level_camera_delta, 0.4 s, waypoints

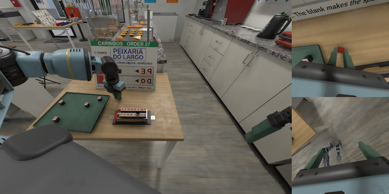R 309 233 72, 0 100 0, 91 0 -41, 110. L -170 423 415, 0 100 1, 90 0 -44, 19. Base. Camera 447, 0 71 70, 100 0 0

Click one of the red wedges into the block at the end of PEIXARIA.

R500500500 L500495500500500500494 B500500500
